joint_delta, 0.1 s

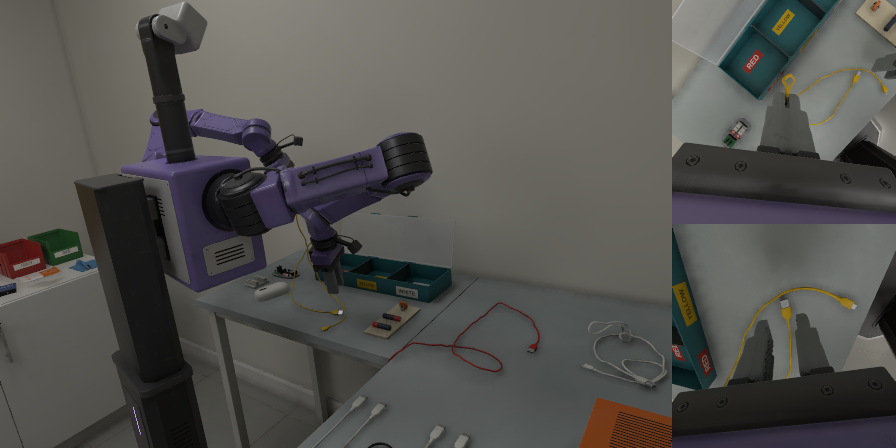R joints 107 46 54 139 47 71 142, 346 -110 99, 20 11 -97, -87 -44 -23, 26. L joints 143 50 59 135 81 68 12, 415 98 309, 40 -23 -89, -73 -66 -16, 2. Torso joints 762. Base. Camera -336 -1012 573, 60 76 -26, 76 -64 -12

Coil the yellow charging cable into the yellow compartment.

R454443511465464486549500 L500500500500500500500498 B500500500
